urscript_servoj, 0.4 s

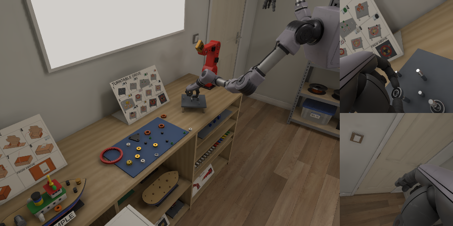R joints 78 -23 73 161 115 -173, 622 38 645, 0 0 -100, 100 0 0, 96, tips 15 -12 123, 26 105 124, 5 106 125, -16 106 122, -40 102 103. L joints -3 38 77 6 -55 63, 415 628 96, 0 0 -100, -55 -83 0, 8, tips 16 -30 108, 22 -62 109, 5 -45 63, -12 -43 56, -28 -40 50. Torso joints 762. Base. Camera -960 1043 891, 82 -15 -54, -18 -98 0
servoj([1.3620, -0.4066, 1.2666, 2.8068, 2.0030, -3.0107]) # right
rq_move(0) # right
set_thumb([0.015, -0.012, 0.123]) # right
set_index([0.026, 0.105, 0.124]) # right
set_middle([0.005, 0.106, 0.125]) # right
set_ring([-0.016, 0.106, 0.122]) # right
set_little([-0.040, 0.102, 0.103]) # right
servoj([-0.0556, 0.6635, 1.3435, 0.1009, -0.9590, 1.0929]) # left
rq_move(234) # left
set_thumb([0.016, -0.030, 0.108]) # left
set_index([0.022, -0.062, 0.109]) # left
set_middle([0.005, -0.045, 0.063]) # left
set_ring([-0.012, -0.043, 0.056]) # left
set_little([-0.028, -0.040, 0.050]) # left
set_torso([0.762])
set_base([0.000, 0.000, 0.0000])

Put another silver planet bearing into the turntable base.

servoj([-0.0450, 0.6464, 1.3118, 0.0861, -0.9365, 1.0878]) # left
rq_move(255) # left
set_thumb([0.017, -0.035, 0.106]) # left
set_index([0.022, -0.056, 0.107]) # left
set_ring([-0.012, -0.043, 0.055]) # left
set_little([-0.027, -0.039, 0.051]) # left
